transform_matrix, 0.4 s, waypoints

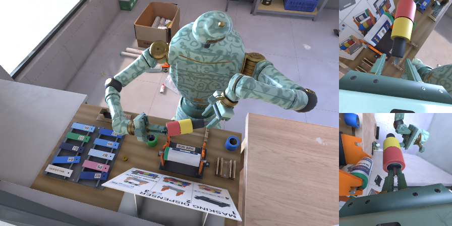R 566 -109 210, 3 97 23, -45 -19 87, 11. L 487 65 235, 21 -44 -87, -91 -41 -1, 52. Base. Camera 967 43 956, -55 -16 -82, -24 97 -3
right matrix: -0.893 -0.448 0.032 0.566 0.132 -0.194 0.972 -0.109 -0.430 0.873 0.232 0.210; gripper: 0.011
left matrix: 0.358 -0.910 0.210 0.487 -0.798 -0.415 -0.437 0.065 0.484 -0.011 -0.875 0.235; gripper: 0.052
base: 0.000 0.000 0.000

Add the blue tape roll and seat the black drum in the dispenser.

right matrix: -0.894 -0.447 0.032 0.566 0.135 -0.199 0.971 -0.147 -0.428 0.872 0.238 0.211; gripper: 0.000
left matrix: 0.211 -0.958 0.195 0.473 -0.919 -0.263 -0.294 0.088 0.333 -0.117 -0.936 0.221
